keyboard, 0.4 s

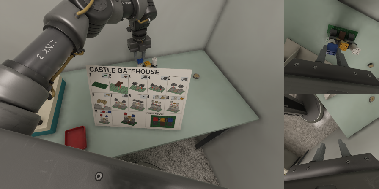R 396 221 173, 0 100 0, 21 0 98, 43. L -15 484 578, -1 100 0, 93 1 37, 30. Base. Camera 626, 0 82 57, 100 0 0

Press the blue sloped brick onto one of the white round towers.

L> f5 x30
